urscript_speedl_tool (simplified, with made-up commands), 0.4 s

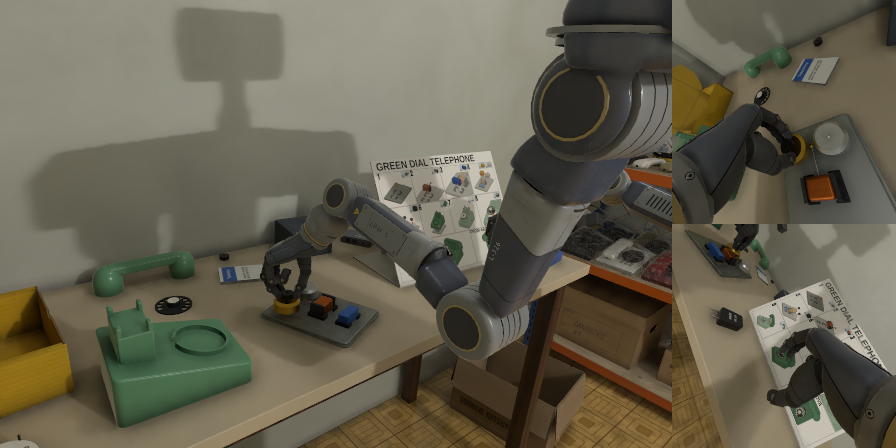R 410 376 956, -21 93 29, -93 -28 23, 63, tips 14 7 125, 24 85 125, 6 86 126, -9 40 66, -21 39 59. L -73 435 802, 0 100 0, 96 0 -28, 20, tips 15 -29 125, 24 -63 126, 7 -65 125, -10 -40 66, -21 -39 59. Base. Camera 489, 2 34 94, 100 -5 0

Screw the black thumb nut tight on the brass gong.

right: speedl(in_tool([0.000, 0.000, 0.000, 0.00, 0.00, 0.00]), a=5)
right: rq_move(87)
right: set_thumb([0.000, 0.000, 0.000])
right: set_index([0.000, 0.000, 0.000])
right: set_middle([0.000, 0.000, 0.000])
right: set_ring([0.000, 0.000, 0.000])
right: set_little([0.000, 0.000, 0.000])
left: speedl(in_tool([0.000, 0.001, 0.001, -0.01, 0.01, 1.24]), a=5)
left: rq_move(250)
left: set_thumb([0.001, -0.020, -0.006])
left: set_index([-0.002, 0.009, -0.003])
left: set_middle([-0.002, 0.004, -0.003])
left: set_ring([0.000, -0.001, -0.007])
left: set_little([-0.001, -0.001, -0.006])
set_base([0.000, 0.000, 0.000])
